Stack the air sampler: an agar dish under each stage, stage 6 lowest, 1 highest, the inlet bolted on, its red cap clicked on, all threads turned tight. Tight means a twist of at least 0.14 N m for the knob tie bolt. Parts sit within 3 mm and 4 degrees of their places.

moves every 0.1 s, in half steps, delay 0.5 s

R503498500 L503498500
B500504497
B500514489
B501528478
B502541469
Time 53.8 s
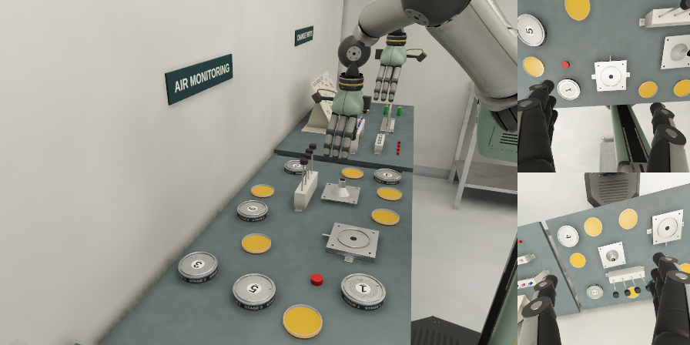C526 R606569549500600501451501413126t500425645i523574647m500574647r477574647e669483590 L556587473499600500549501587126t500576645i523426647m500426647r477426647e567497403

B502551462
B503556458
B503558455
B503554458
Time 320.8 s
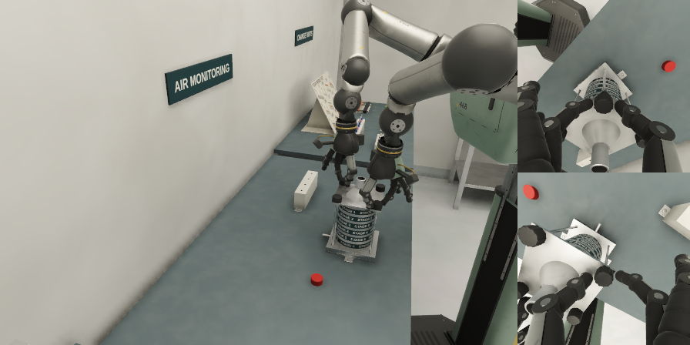C526 R562622496503600493456508590031t500475645i523598633m500524647r477598633e578509561 L579622460497600507417501445029t500524645i523407637m500477647r477405636e581521387

L502498501500498500500
Lr500497497
Li500497497
hold
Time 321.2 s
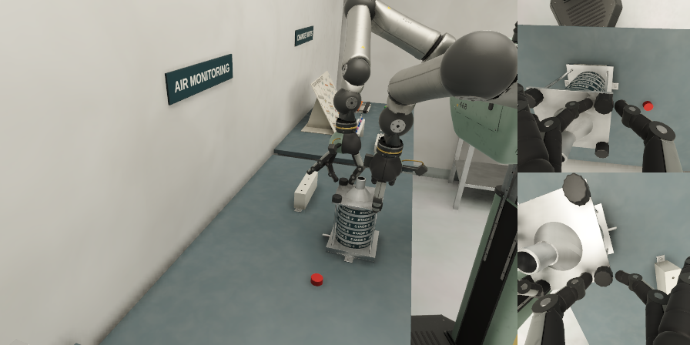C526 R562622495503600493412506547031t500475645i523602629m500524647r477598633e579505559 L579622459497600507465506406029t500524645i523398630m500477647r477401633e581522386

R503500500500502500500t500504500m500496500r500505496 L503500500t500496500m500503500r500498498
R503500500500504500500t500506500m500494500 L503500500500504500500t500495500m500505500
R502500501500506500500 L503500500500506500500t500495500
R502498501500508500500t500506500m500494500r500503497 L503498500500508500500t500495500m500505500
R503498500501518498500t500504499m500494498 L503498500499518502500t500499499m500502499
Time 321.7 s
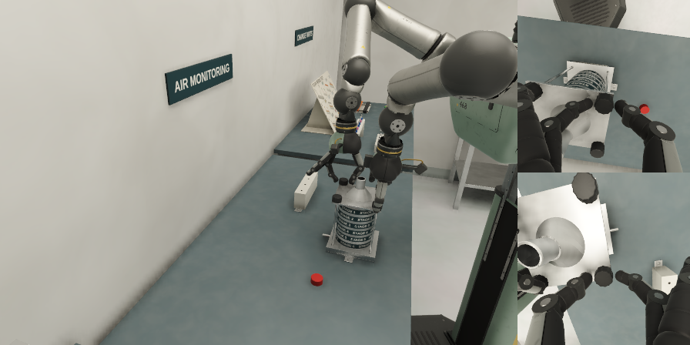C526 R562622495503600493411506546031t500475645i523602630m500524647r477598634e579505559 L579622460497600507466506406029t500524645i523400631m500477647r477400631e581522386

R503500500503532497500t500510496i500498502m500484494r500499501 L503498500499532504500t500493497i500499499m500511496r500499499
R502500501501556496500t500516493i500494505m500475488r500496503 L502500501499556504500t500487495i500502502m500520492r500502501
R502498501502586494500t500517493i500492506m500474488r500494505e495516509 L502498501498586506500t500482493i500505504m500526489r500505504
R502498501503604493500t500518493i500493506m500473488r500493506 L503498500498604509500i500506505r500506505
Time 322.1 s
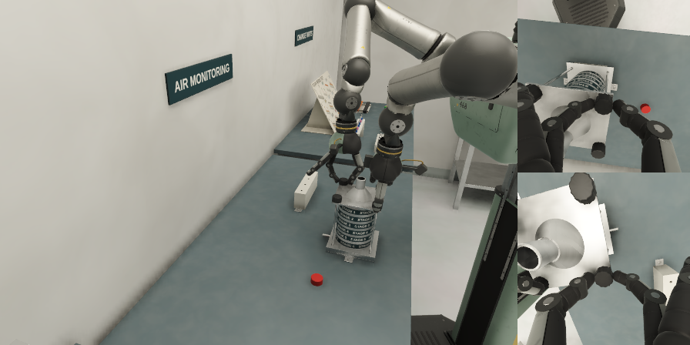C526 R562622495503600493413506550023t500479646i523602630m500520647r477601631e579506559 L579622459497600507462506408023t500521645i523400632m500480647r477400632e581522386

R502498501503608493500i500494505r500494505 L503498500498608512500i500507505r500504503e505482504
R502498501503610490500i500493504r500494504 L502496501497610510500i500506504r500503502
R502496501503614490500e494520511 L502496501497614510500r500503502
R502498501505612491500 L500498500497610510500i500505503
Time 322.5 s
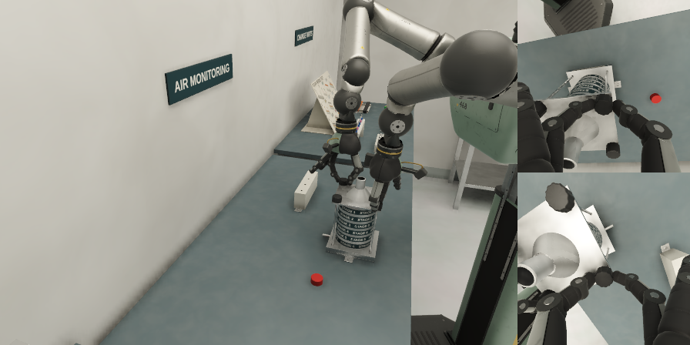C526 R562623495503600493442507581020t500480645i523597634m500518646r477597634e578508560 L579623459498600507427503432020t500520645i523403634m500482646r477405635e581522386

R501498498505612491500 L500496500498612512500i500506503r500503502
R502496501503610493500 L500496500498612512500e505486504
R502496501502610491500e498516506 L500496500497610510500i500505503
R502498501502612491500 L500496503497612510500i500506503
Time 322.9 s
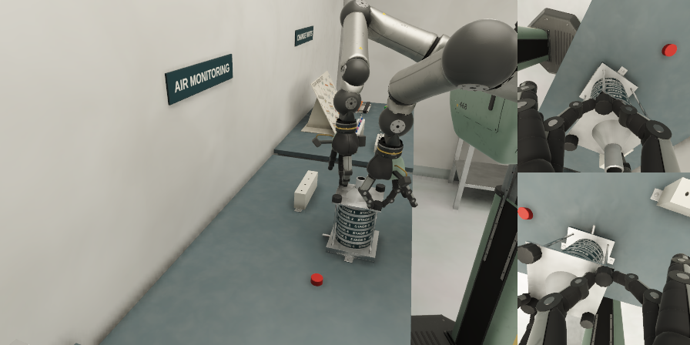C526 R562623496503600493520507598020t500480645i523588641m500518646r477588641e577513563 L580623459498600507400497507019t500520645i523410639m500482646r477410639e581518388

R502498501503614490500 L500496503500612510500
R503496500503608490500 L500496503500608510500
R503498500505600491500 L500496503500600510500e505484504
R503498500502572494500 L500496503499574507500
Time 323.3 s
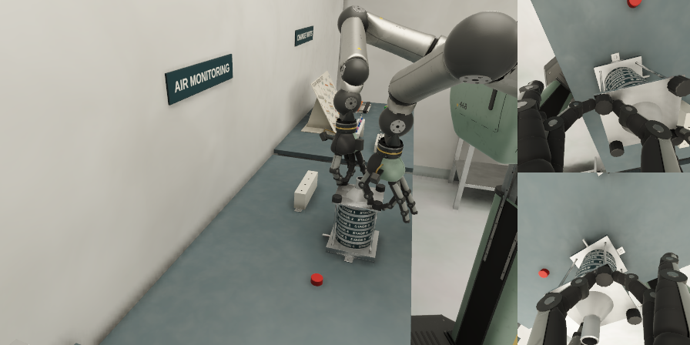C526 R562623495503600493586502551020t500481645i523584643m500519647r477585643e576517565 L580623459497600507438493578019t500520645i523416642m500483646r477412641e582515389

R503496500500536497500 L500496503502538504500
hold
L500496503502500501500
Rt500515494m500471486
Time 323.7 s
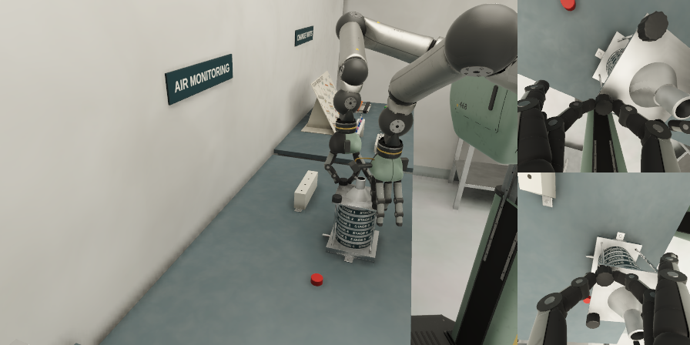C526 R562623496503600493596496474019t500482644i523584643m500519647r477585643e575522567 L580623459497600507513494599019t500520645i523421645m500483646r477412641e583513390

R503498500500498500500t500508497i500503498m500485494r500502499 L500496503500496500500t500491497i500501500m500512496
R501498498500494500500t500501500i500501500m500500501r500501500 L500496503501492498500t500501500i500499500m500501500
R503496500499480502500t500499500m500501500 L502498501503480500500i500499500m500499500
R503498500499462502500e501490498 L502498501503462497500t500501500i500499500
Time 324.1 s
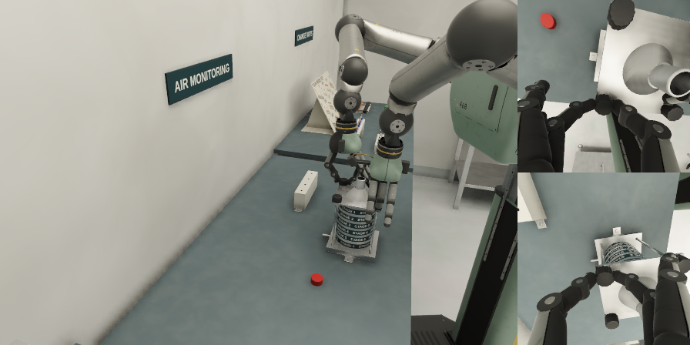C526 R562623496502600493591495459019t500482644i523584643m500519647r477585643e575523568 L580623459497600507530494595019t500520645i523421645m500483646r477413641e583512391

R503498500497438503500t500499500m500500499r500499500 L503498500502436494500t500501500i500501500
R501498498497412507500t500499500m500501500r500501500 L503500500503410493500t500502500m500500499e498512496
R503500500497394510500t500495499i500503498m500505499r500502499 L504500501502392491500t500504500m500498500
R504498501497388510500m500505499r500504498e504478488 L504498501502388491500
